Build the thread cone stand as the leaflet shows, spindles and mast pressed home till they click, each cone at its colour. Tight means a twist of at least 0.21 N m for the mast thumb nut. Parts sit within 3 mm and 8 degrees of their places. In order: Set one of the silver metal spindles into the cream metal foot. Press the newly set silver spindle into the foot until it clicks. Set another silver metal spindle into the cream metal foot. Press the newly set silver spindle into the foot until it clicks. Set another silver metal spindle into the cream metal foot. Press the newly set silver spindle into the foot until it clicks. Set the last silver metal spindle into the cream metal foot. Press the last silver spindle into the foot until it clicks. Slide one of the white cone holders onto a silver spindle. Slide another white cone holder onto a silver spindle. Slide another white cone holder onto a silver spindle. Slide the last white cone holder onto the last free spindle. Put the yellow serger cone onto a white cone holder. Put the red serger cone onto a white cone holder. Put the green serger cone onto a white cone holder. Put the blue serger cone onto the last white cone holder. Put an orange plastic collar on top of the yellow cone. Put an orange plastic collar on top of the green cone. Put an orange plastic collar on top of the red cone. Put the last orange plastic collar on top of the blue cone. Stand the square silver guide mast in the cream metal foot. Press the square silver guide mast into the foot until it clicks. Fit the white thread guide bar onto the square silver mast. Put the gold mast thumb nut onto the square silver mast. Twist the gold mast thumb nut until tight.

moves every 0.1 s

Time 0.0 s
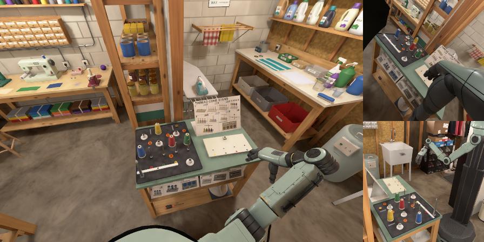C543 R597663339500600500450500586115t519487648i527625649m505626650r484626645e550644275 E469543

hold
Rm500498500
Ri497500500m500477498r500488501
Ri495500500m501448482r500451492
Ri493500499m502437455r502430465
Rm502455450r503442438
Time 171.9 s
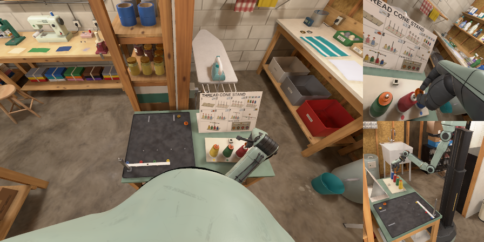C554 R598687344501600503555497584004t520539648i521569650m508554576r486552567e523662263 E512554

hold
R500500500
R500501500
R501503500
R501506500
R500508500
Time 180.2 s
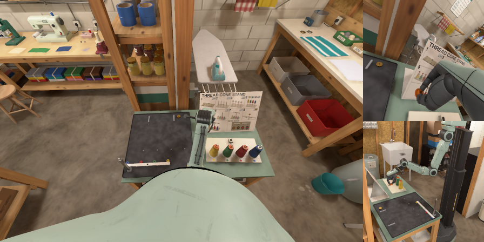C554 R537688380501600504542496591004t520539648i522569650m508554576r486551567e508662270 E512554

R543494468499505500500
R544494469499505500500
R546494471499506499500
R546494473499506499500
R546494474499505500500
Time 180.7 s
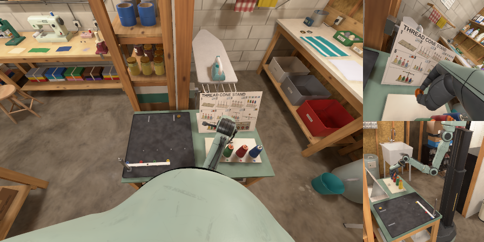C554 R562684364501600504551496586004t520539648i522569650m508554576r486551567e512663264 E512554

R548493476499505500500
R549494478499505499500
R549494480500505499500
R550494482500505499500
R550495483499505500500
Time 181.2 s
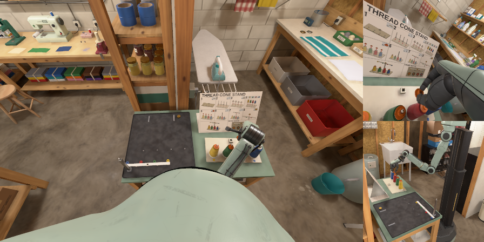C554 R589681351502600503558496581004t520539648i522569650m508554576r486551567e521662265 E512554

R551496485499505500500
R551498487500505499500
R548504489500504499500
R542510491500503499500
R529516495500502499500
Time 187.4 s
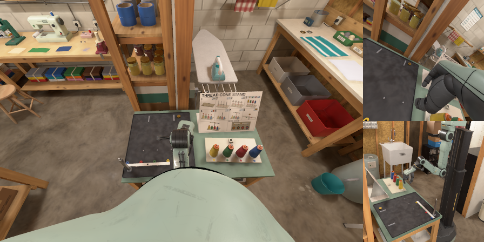C554 R502676350502600505523495597022t520527649i520585650m508552590r486548580e501666244 E512554

R446498488500493502500
R447498487500493502500
R447498487500494501500
R447498486499494501500
R447498484499493501500
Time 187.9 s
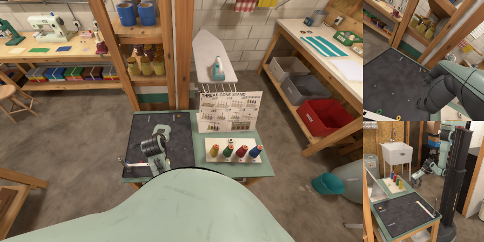C554 R470675342501600505510495599022t520527649i520585650m508552590r486548580e502666243 E512554

R448498483500493501500
R448497482500494501500
R448497480499495501500
R449498479499494501500
R449498479499494501500
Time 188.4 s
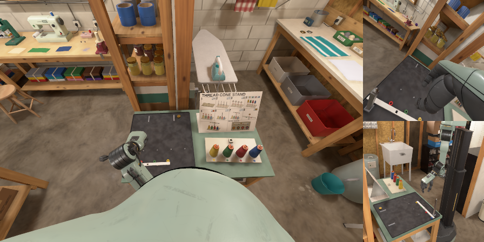C554 R441673331501600506499494600022t520527649i520585650m508552590r486548580e498665248 E512554

R449498478499495501500
R453498478499495501500
R458498479499496501500
R470498484500497501500
R486499493
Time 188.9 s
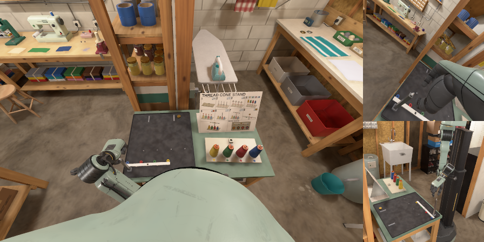C554 R420672321500600506493494600022t520527649i520585650m508552590r486548580e490665252 E512554

hold
hold
hold
hold
R495515499t500502500i501497500
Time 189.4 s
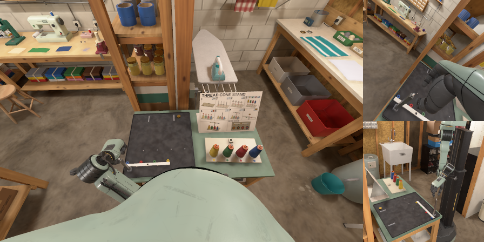C554 R419673321499600506493494600022t520527649i520585650m508552590r486548580e489665252 E512554

R492528499500501500500t500505500i501494500
R494531500500502500500i501494500
R498527500t499504500i500494500
R500520500t499504500i500494500
R500513500t500504500i501494500
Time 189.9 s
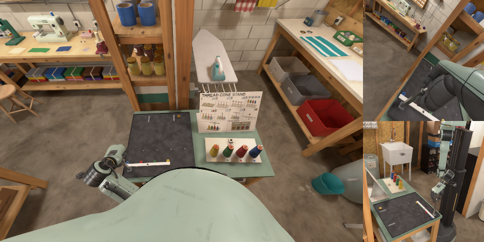C554 R417687321500600505494495600011t519534649i521575650m508552590r486548580e493665249 E512554

R501508500t500504500i501494500
Rt500504500i501494500
R500500500t500504500i500494500
Rt500504500i500494500
Rt500501500i500497499
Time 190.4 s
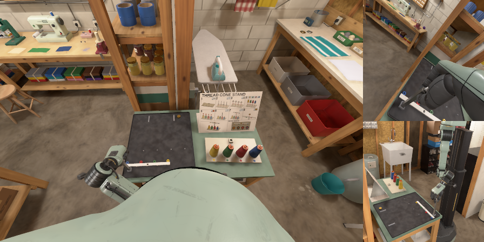C554 R417688321499600506494494600003t519538649i521568651m508552590r486548580e494665249 E512554

Rt500506498i501493497m500500498r500500499
Rt501512496i502489495m500499496r500500496
R500500500t502515495i503487495
R500498500t502514496m500500496r500500496
R501489500i502487495m500500496r500500497
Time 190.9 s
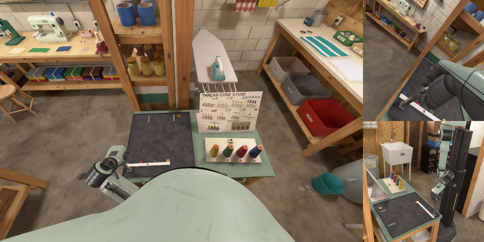C554 R418688321499600505494494600001t519540648i523567650m508552585r486548575e494665249 E512554

R503479501m500500496r500500497
R515474506499501499500m500500496r500501497
R529475511m500500496r500501497
R540480515499501498500
R547486517498501498500i502487496m500501497r500501497
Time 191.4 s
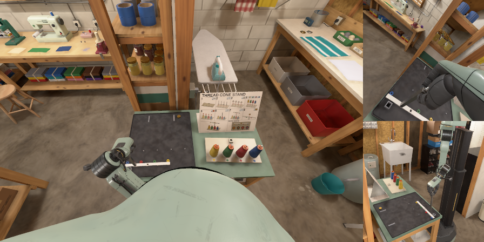C554 R429676325501600504495496600001t519540648i522567650m508552579r486549571e494665250 E512554

R548490518498501498500
R548493518499501497500
R548495518499501497500t503513496m500501498r500502498
R549496518499502497500
R549497519499502497500
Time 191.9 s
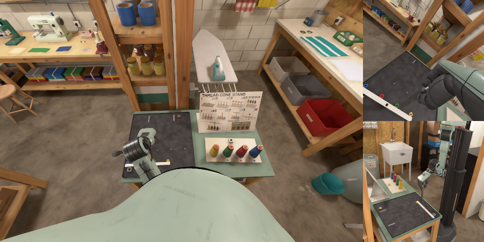C554 R459672336504600500498500600002t519540648i522567650m508554576r486552567e500666247 E512554

R549498519498502497500
R549497518498502496500
R548497518499502496500
R548498519499502497500
R548497519498501497500
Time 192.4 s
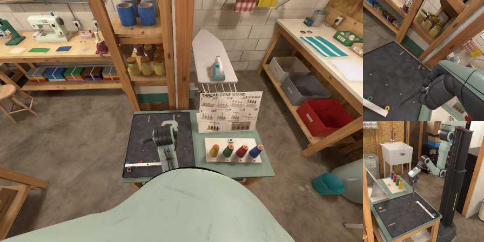C554 R486671346509600496500504600002t519540648i522567650m508554576r486552567e500665250 E512554

R549497519498501496500
R549498519499502496500
R548498519499502497500
R548497519498502497500
R549497519498502497500
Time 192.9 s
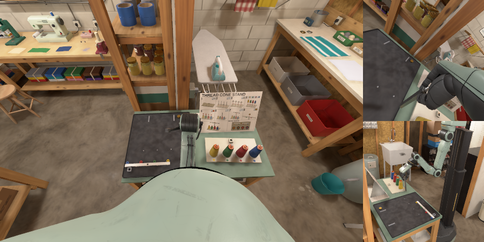C554 R514670356513599492503508600002t519540648i522567650m508554576r486552567e503664262 E512554

R549497519498502497500
R548497519498502497500
R549497519498501496500
R548498518499501496500
R548498518499502497500
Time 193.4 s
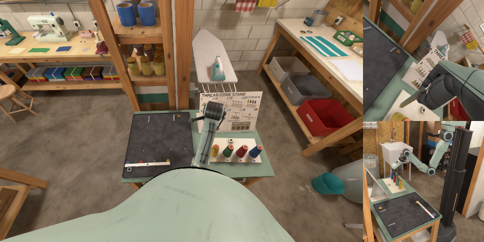C554 R541669365517598487507512599002t519540648i522567650m508554576r486552567e511660275 E512554

R549499519498502497500
R549500520
R548502519499501498500
R547505518499501497500
R543510517499501497500
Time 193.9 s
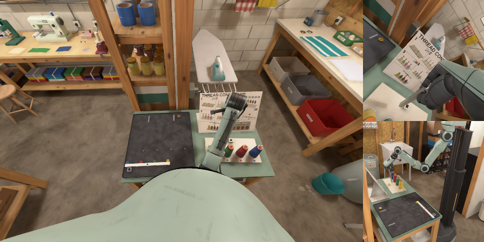C554 R568671375520596483509515598002t519540648i522567650m508554576r486552567e523653287 E512554

R537514515
R524519510t504514496
R511521505
R502513502
R498504501500500499500
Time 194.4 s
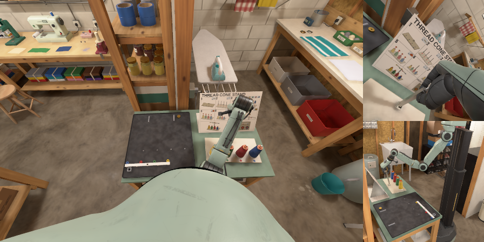C554 R578679378521596483510516598002t521539648i522567650m508554576r486552567e528651290 E512554

hold
hold
R501503498500496498500
R503506495499492497500
R502507496499494498500
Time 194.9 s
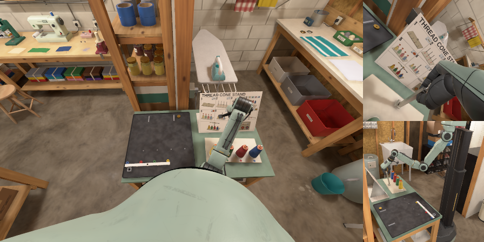C554 R579681377525595483503516599002t521539648i522567650m508554576r486552567e527652288 E512554

R501505499
R500503500
R500502500
R498502502
R497501503t501514496
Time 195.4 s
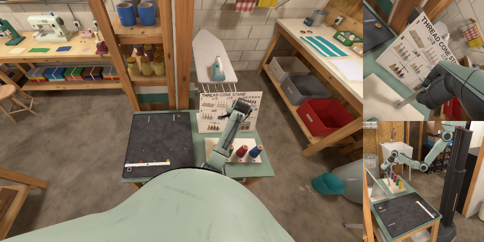C554 R578683378525595483503517599002t521540648i522567650m508554576r486552567e527652288 E512554

R497501503
R497500503
R501499499502500502500
R507499493505500505500
R514498486509500509500
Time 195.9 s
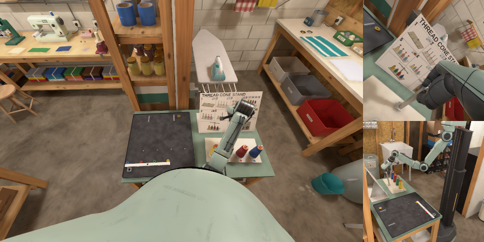C554 R580683377521597488502512599002t520540648i522567650m508554576r486552567e528653287 E512554

R518498481511500511500
R520500478512500511500
R519501480511500511500
R511501488506500507500
R504500496502500502500
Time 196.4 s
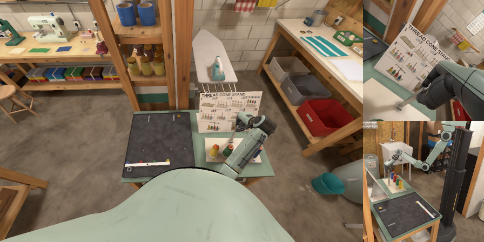C554 R587683369504600506502494600002t520540648i522567650m508554576r486552567e532655277 E512554

hold
hold
R500504500t501510497i501490496
R500508500t500503499i500497499
R500506500t500499500i500501500
